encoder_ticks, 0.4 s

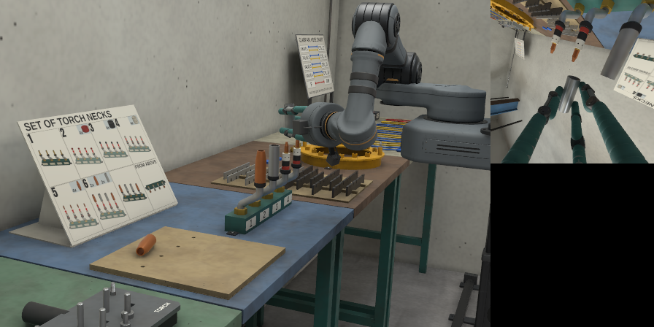R joints 9 -99 59 104 -89 117 64, 439 149 248, 76 -64 -9, 22 39 -89, 39. Torso joints 886. Base. Camera -130 1659 475, 40 -89 -21, -91 -42 3
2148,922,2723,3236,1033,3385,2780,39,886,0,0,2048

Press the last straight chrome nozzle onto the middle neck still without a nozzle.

2208,910,2806,3225,979,3402,2864,30,884,0,0,2048
